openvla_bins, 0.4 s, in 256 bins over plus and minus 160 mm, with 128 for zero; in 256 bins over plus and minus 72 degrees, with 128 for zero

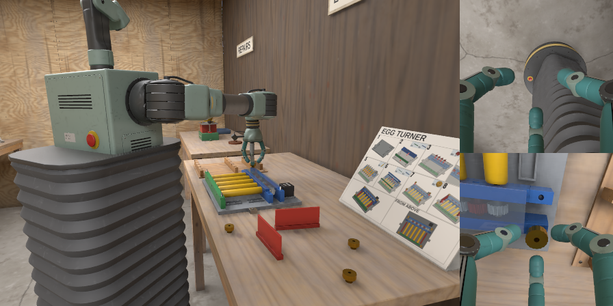R 105 34 1287, 3 98 20, 17 -21 96, 38, tips 0 -28 147, 23 13 146, -23 14 146. L -443 -31 1271, 2 98 21, 94 -9 33, 54, tips 0 35 147, 31 -18 147, -31 -18 147. Base. Camera 387, -2 -98 -21

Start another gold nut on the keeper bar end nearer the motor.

149 123 91 127 72 117 70 128 128 128 128 128 128 128 128 128 128 128 128 128 128 128 98 128 128 128 128 128 128 128 128 128 128 128 128
